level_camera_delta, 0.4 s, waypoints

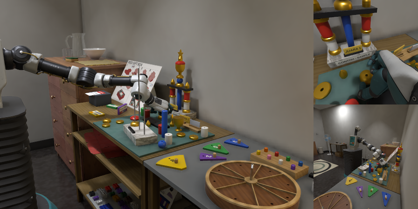R 30 455 1470, 6 82 57, 100 0 -10, 34, tips 15 13 109, 15 80 111, 6 44 74, -10 40 66, -21 39 60. Base. Camera 1210, 0 27 96, 100 0 0

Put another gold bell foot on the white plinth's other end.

R499522498500500500501t501499501i500500500m500500500r500500500l500500500 B500500500
